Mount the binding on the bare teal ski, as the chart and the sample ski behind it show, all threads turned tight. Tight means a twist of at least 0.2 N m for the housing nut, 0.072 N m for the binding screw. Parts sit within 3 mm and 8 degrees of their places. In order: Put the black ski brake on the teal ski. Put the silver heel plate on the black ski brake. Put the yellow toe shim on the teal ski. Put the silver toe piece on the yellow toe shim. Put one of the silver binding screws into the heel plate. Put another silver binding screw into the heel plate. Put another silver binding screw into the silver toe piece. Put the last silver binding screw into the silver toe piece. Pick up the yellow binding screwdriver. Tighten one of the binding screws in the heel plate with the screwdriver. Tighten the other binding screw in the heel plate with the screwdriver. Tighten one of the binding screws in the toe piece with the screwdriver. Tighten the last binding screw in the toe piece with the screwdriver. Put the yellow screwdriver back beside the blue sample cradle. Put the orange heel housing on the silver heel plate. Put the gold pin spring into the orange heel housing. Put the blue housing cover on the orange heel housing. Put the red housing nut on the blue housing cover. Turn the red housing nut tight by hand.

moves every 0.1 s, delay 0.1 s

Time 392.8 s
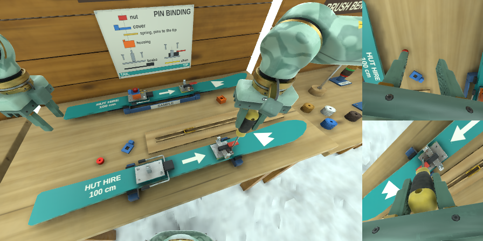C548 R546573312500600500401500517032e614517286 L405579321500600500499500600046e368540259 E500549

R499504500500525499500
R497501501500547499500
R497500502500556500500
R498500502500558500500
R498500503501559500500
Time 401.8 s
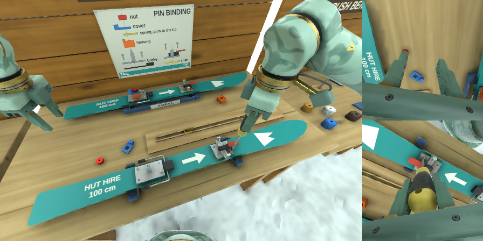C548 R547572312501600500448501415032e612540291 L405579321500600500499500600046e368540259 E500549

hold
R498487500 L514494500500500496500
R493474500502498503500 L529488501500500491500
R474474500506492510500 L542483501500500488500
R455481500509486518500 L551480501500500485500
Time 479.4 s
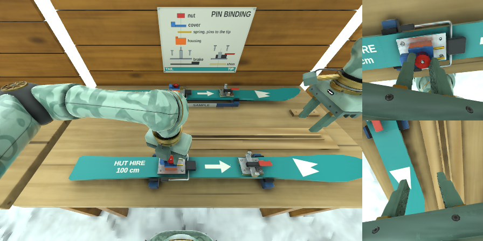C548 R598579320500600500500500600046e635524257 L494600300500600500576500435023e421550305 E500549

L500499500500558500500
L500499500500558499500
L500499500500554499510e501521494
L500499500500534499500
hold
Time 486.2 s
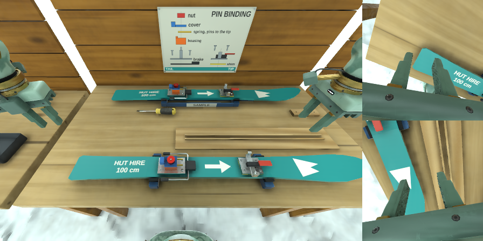C548 R598579320500600500500500600046e635524257 L403579319500600500597500526033e367537256 E500549

hold
hold
hold
hold
hold
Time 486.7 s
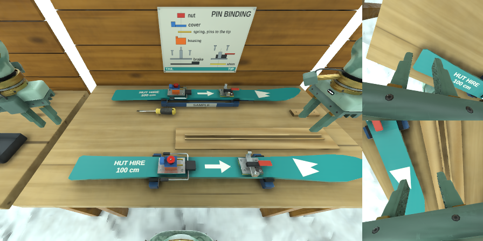C548 R598579320500600500500500600046e635524257 L403579319500600500597500526033e367537257 E500549

hold
hold
hold
hold
hold
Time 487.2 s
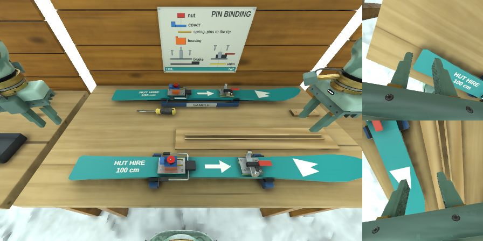C548 R598579320500600500500500600046e635524257 L403579319500600500597500526033e367537257 E500549

done
